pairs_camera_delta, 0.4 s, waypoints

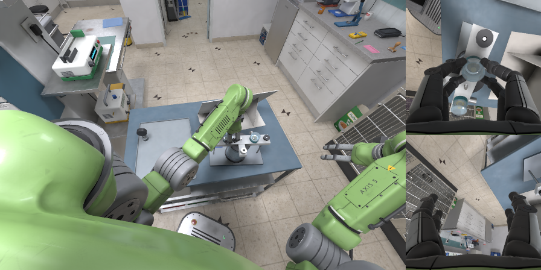R 504 83 527, 30 22 93, -89 -27 36, 126, tips 18 -74 147, 18 74 147, -18 74 147, -18 -74 147. L 121 9 738, 0 54 84, -31 -80 51, 24, tips 19 20 146, 18 -20 146, -18 -20 146, -18 20 146. Base. Head 23 57. Camera 830, 0 -54 -84

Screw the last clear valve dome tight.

R: position x=+0 y=+0 z=+0 rotation rx=-0.1 ry=+0.0 rz=+0.0 thumb thumb_x=+0 thumb_y=+0 thumb_z=+0 ring ring_x=+0 ring_y=+0 ring_z=+0 | L: position x=+0 y=-1 z=-1 rotation rx=-0.2 ry=+27.8 rz=+43.2 grip=-15 thumb thumb_x=+0 thumb_y=-9 thumb_z=-4 index index_x=+0 index_y=+14 index_z=-5 middle middle_x=+0 middle_y=+15 middle_z=-6 ring ring_x=+0 ring_y=-15 ring_z=-6 | head pan=-0.1 tilt=+0.0
